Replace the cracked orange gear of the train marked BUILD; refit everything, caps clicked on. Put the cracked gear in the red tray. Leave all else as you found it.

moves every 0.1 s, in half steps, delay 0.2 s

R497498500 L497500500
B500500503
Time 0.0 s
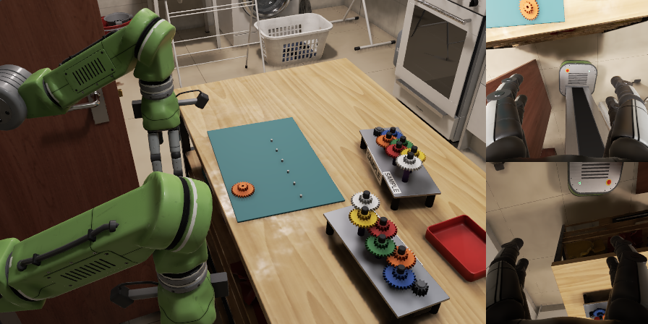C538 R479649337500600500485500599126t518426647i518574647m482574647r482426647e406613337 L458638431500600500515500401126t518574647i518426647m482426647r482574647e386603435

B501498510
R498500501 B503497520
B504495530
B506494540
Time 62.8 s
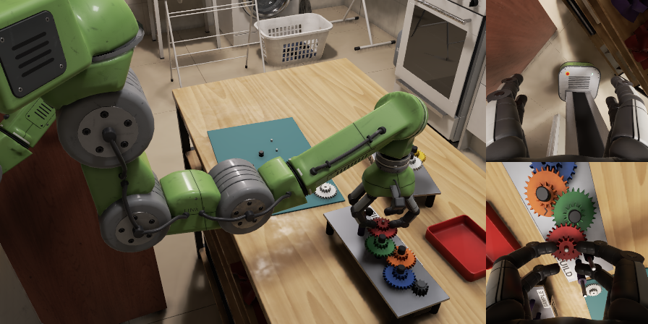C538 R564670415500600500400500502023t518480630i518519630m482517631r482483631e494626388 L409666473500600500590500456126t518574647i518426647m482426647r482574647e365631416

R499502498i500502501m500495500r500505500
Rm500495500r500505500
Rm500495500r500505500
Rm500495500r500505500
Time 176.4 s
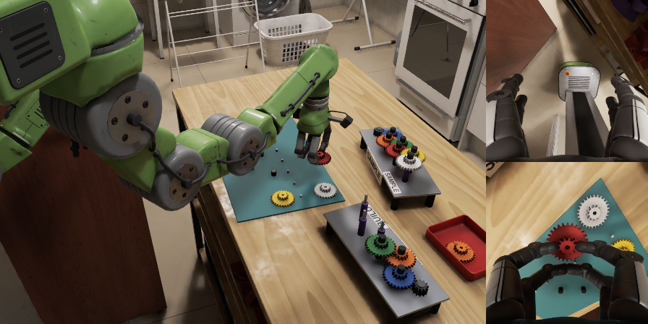C538 R539674477501600501449501414020t518483630i518519630m482506630r482494630e490623418 L409666473500600500590500456126t518574647i518426647m482426647r482574647e365631416

R529464436498538501500
R530464435498540501500
R529464434500540500500
R529464434500540500500
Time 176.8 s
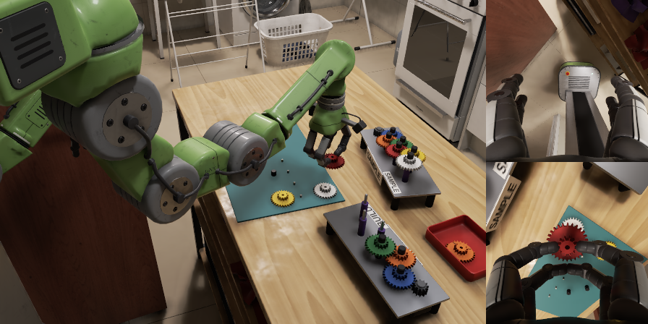C538 R545666464500600501427501432020t518483630i518519630m482506630r482494630e492622411 L409666473500600500590500456126t518574647i518426647m482426647r482574647e365631416

R529464434498540501500
R530468435498540501500
R530472435498538501500
R529476436497538500500
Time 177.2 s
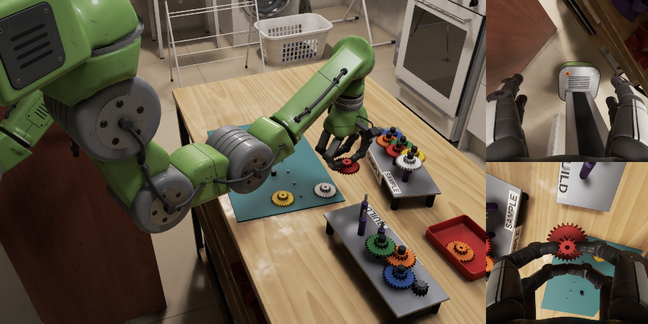C538 R552660451500600501411501455020t518483630i518519630m482506630r482494630e494621405 L409666473500600500590500456126t518574647i518426647m482426647r482574647e365631416

R527480435497538500500
R527488435498540501500
R529498434500540500500
R529508434500540500500
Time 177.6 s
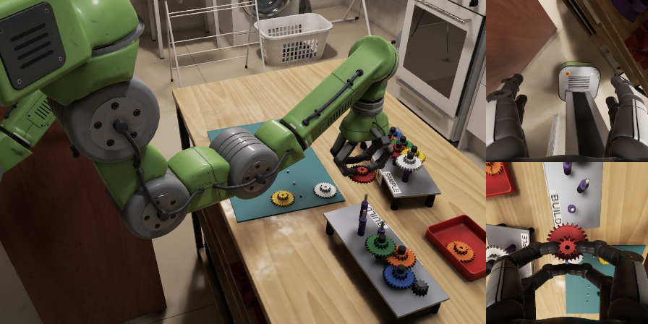C538 R558656438500600500402500481020t518483630i518519630m482506630r482494630e496619399 L409666473500600500590500456126t518574647i518426647m482426647r482574647e365631416

R529514436500538500500
R523514446498532501500
R518512458499526498500
R508506475499516498500
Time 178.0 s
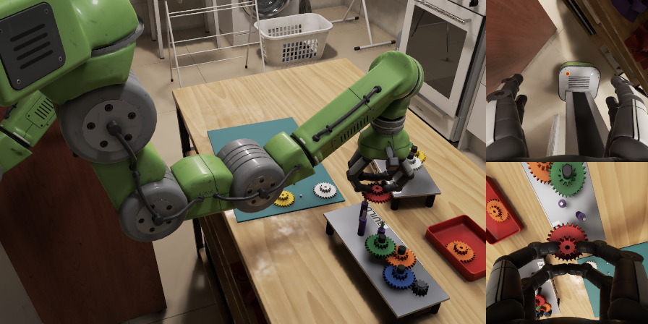C538 R564658425500600501400500508020t518483630i518519630m482506630r482494630e498622394 L409666473500600500590500456126t518574647i518426647m482426647r482574647e365631416

R501502489
hold
hold
hold
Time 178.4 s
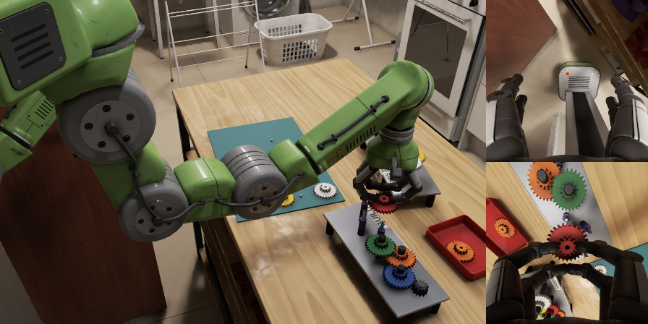C538 R566660422500600500401500515020t518483630i518519630m482506630r482494630e499623392 L409666473500600500590500456126t518574647i518426647m482426647r482574647e365631416

R496500495
R495500491500502500500
R496502488
R498500488500502500500e498496497
R498502488500504500500
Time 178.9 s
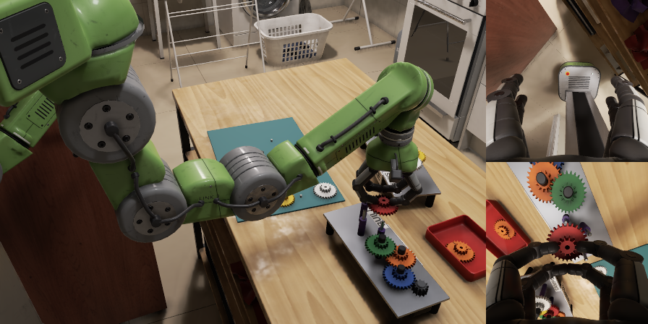C538 R565660420500600500401500516020t518483630i518519630m482506630r482494630e498623392 L409666473500600500590500456126t518574647i518426647m482426647r482574647e365631416

R496502488
R496504488500502500500
R497500490500502500500
R497500490500504500500
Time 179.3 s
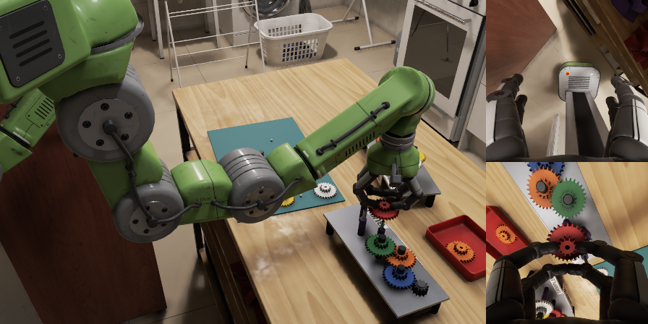C538 R565661418500600500402500518020t518483630i518519630m482506630r482494630e498623390 L409666473500600500590500456126t518574647i518426647m482426647r482574647e365631416

R496502488
R496502488499502498500
R496502488499502498500
R497504490500502500500
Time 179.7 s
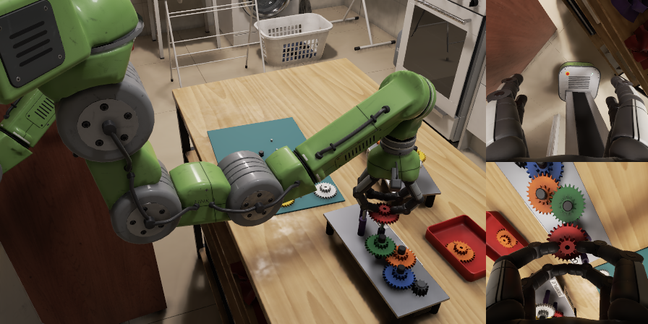C538 R565662416500600500402500520020t518483630i518519630m482506630r482494630e497624389 L409666473500600500590500456126t518574647i518426647m482426647r482574647e365631416

R498506491
R498506494500502500500
R498508497
R497510500
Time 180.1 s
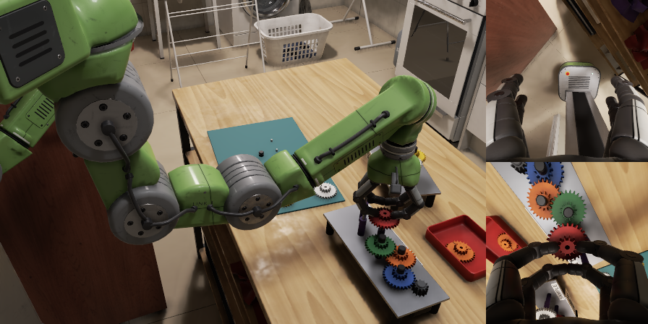C538 R565663414500600500402500521020t518483630i518519630m482506630r482494630e497625389 L409666473500600500590500456126t518574647i518426647m482426647r482574647e365631416

R497508500
R497508500
R497510500
R497510500
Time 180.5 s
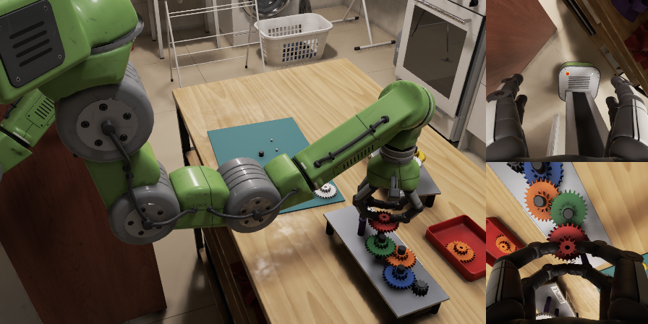C538 R565666414500600500402500521020t518483630i518519630m482506630r482494630e496627389 L409666473500600500590500456126t518574647i518426647m482426647r482574647e365631416

R497510500
R497508500
R497508500
R497510500
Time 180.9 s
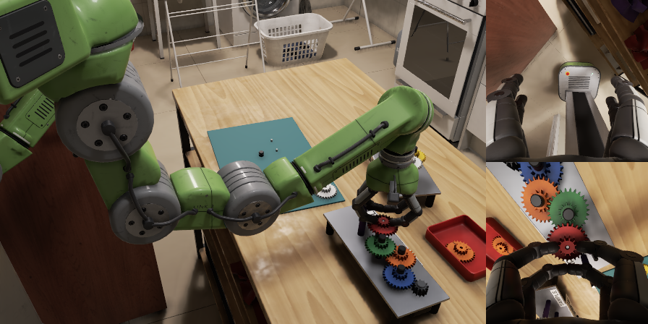C538 R565668414500600500402500521020t518483630i518519630m482506630r482494630e496628389 L409666473500600500590500456126t518574647i518426647m482426647r482574647e365631416

R497510500
Re489480496
hold
hold
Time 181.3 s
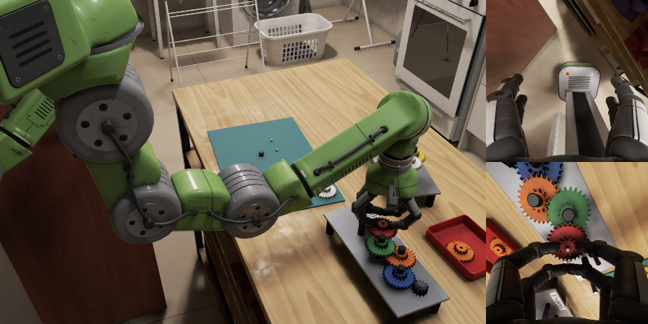C538 R565670414500600500402500521020t518483630i518519630m482506630r482494630e496629388 L409666473500600500590500456126t518574647i518426647m482426647r482574647e365631416

hold
Rt500504498i500493497m500494497r500506497
Rt500499500i500499500m500499500r500501500
Ri500501500m500501500r500499500
Rt500498500i500502500m500502500r500498500
Rt500498500i500502500m500502499r500498499
Rt500497500i500503500m500503499r500497499
Rt500495501i500506501m500509500r500491500
Ri500507501m500511501r500489501
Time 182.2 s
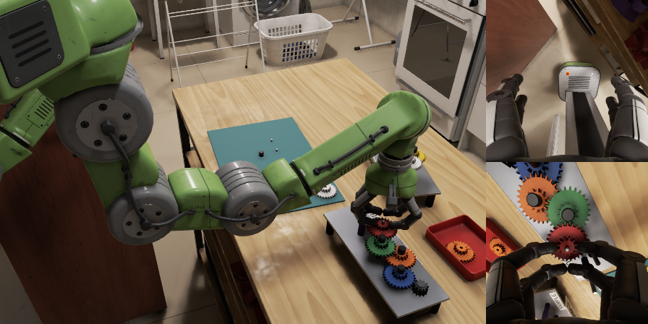C538 R565670415500600500402500521025t518480630i518521630m482508629r482492629e495628388 L409666473500600500590500456126t518574647i518426647m482426647r482574647e365631416

hold
Ri500505501
Rt500494501i500509501m500507500r500493500
Rt500492502i500510501m500507500r500493500
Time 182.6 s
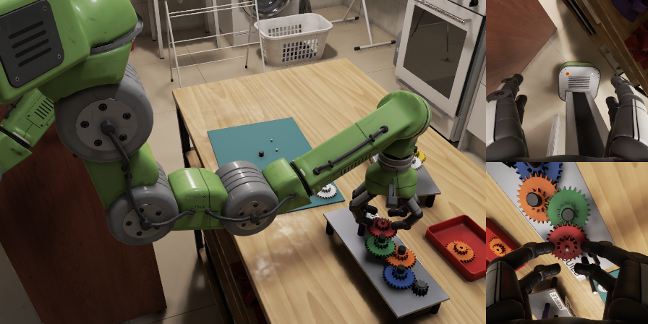C538 R565670415500600500402500521033t518477630i518526630m482519630r482481630e496628388 L409666473500600500590500456126t518574647i518426647m482426647r482574647e365631416

Ri500510501
Rt500495501
R498492497m500501500r500499500
R499472498t500499500i500493500
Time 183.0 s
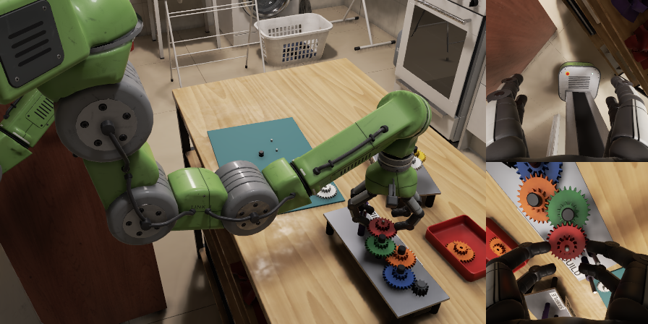C538 R565670415500600500402500521049t518470631i518536631m482525630r482475631e496628388 L409666473500600500590500456126t518574647i518426647m482426647r482574647e365631416

R497450500t500502500i500491500
R496436501t500503499
R484440518500494500500t500503499m500499500r500501500
R467460545500484500500t500503500i500498500
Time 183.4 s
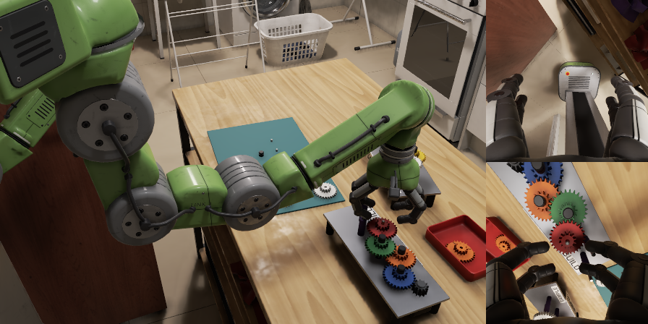C538 R565662415500600500402500521043t518471631i518530631m482525631r482475631e496623389 L409666473500600500590500456126t518574647i518426647m482426647r482574647e365631416

R450480568500474500500t500503499i500496498m500496498r500505498
R440494581500468500500t500502500i500497500m500499500r500501500
R438500585500466500500t500502500
R436506587501466502500t500502499i500496499m500497499r500503499
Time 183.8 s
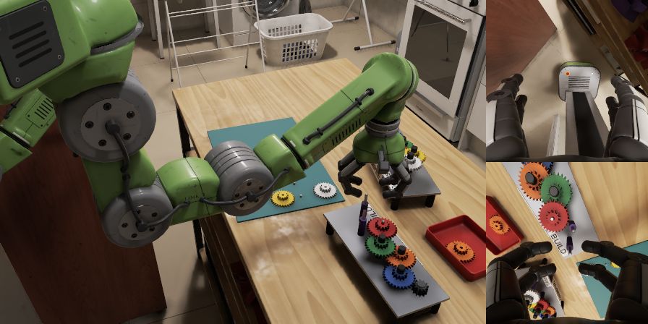C538 R556656427501600500400501505036t518474630i518526630m482523630r482477630e492620393 L409666473500600500590500456126t518574647i518426647m482426647r482574647e365631416

R438512585501468502500t500501500i500498500m500498500r500502500
R438522585501468502500m500499500r500501500
R439526584500468500500t500503500i500495499m500496499r500504499
R439528584500468500500t500504501i500497501m500499501r500501501
